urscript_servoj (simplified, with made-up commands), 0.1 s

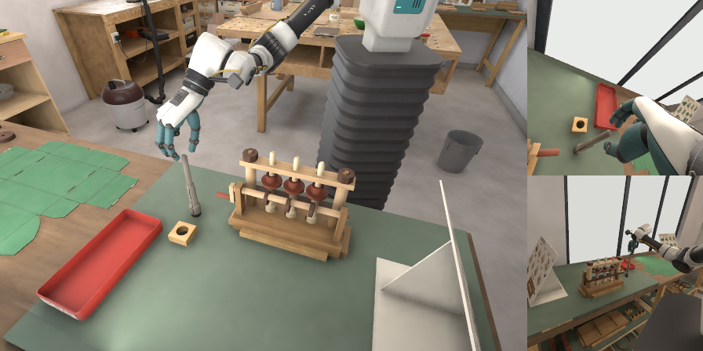R joints 24 46 77 19 -69 36, 505 -620 231, 7 -6 -100, 72 -69 9, 30, tips 15 24 125, 23 69 125, 6 69 125, -10 40 66, -21 39 60. Torso joints 447. Base. Camera 1037 -431 607, -76 0 -65, -1 100 1
servoj([0.4139, 0.7993, 1.3488, 0.3247, -1.2129, 0.6284])
rq_move(174)
set_thumb([0.015, 0.024, 0.125])
set_index([0.023, 0.069, 0.125])
set_middle([0.006, 0.069, 0.125])
set_ring([-0.010, 0.040, 0.066])
set_little([-0.021, 0.039, 0.060])
set_torso([0.447])
set_base([0.000, 0.000, 0.0000])

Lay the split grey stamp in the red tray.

servoj([0.4066, 0.7838, 1.3296, 0.3098, -1.1876, 0.6293])
rq_move(175)
set_thumb([0.015, 0.025, 0.124])
set_base([0.000, 0.000, 0.0003])
